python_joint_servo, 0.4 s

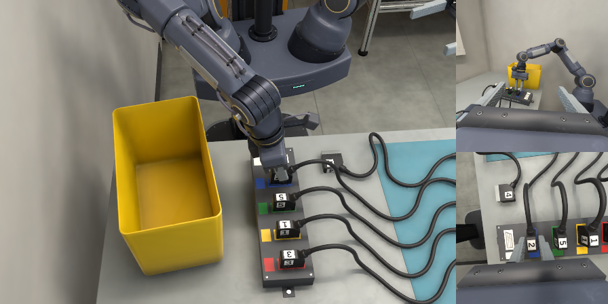R joints 7 41 31 81 -28 65 127, 537 -87 92, 2 26 -97, 99 -13 -1, 27. L joints 46 14 19 94 57 98 64, 417 237 308, 12 -99 -7, -99 -12 -1, 110. Torso joints 467. Camera 1075 -268 891, -60 8 -80, 17 98 -4
right.servo_j([0.122, 0.724, 0.537, 1.416, -0.486, 1.128, 2.215])
right.gripper.move(0.027)
left.servo_j([0.795, 0.248, 0.339, 1.636, 0.993, 1.717, 1.116])
left.gripper.move(0.110)
torso.move(0.467)

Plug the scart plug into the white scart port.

right.servo_j([0.125, 0.724, 0.534, 1.426, -0.491, 1.111, 2.216])
right.gripper.move(0.029)
left.servo_j([0.795, 0.247, 0.339, 1.636, 0.993, 1.718, 1.116])
